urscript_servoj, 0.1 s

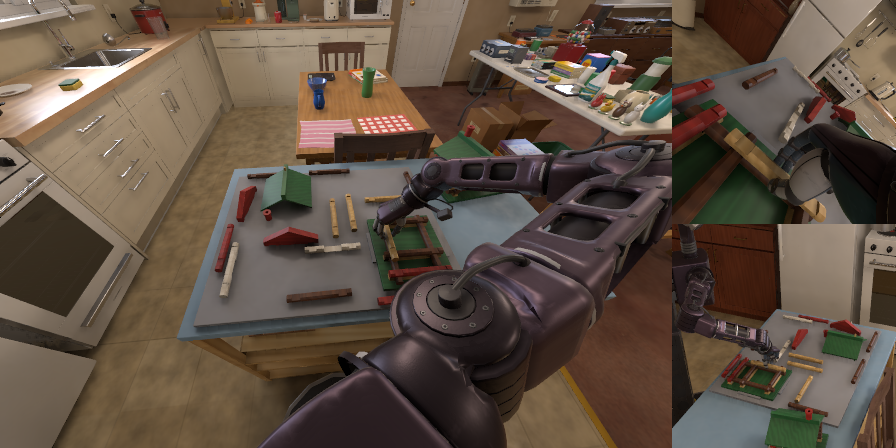R joints 64 110 -91 110 125 -47 -73, 273 -423 879, -4 -6 -100, 63 77 -7, 13, tips 13 26 105, 20 52 105, 6 52 105, -8 36 47, -18 35 43. Torso joints 638. Base. Head -45 49. Camera 105 -58 1356, 47 -46 -76, -70 -71 0
servoj([1.1133, 1.9248, -1.5895, 1.9138, 2.1893, -0.8133, -1.2678])
rq_move(213)
set_thumb([0.013, 0.026, 0.105])
set_index([0.020, 0.052, 0.105])
set_middle([0.006, 0.052, 0.105])
set_ring([-0.008, 0.036, 0.047])
set_little([-0.018, 0.035, 0.043])
set_torso([0.638])
set_base([0.000, 0.000, 0.0000])
set_head([-0.7805, 0.8565])

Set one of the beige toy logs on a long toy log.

servoj([1.1127, 1.9212, -1.5960, 1.9109, 2.1905, -0.8075, -1.2724])
rq_move(255)
set_thumb([0.014, 0.033, 0.103])
set_index([0.019, 0.049, 0.104])
set_middle([0.006, 0.048, 0.104])
set_base([0.000, 0.000, 0.0002])
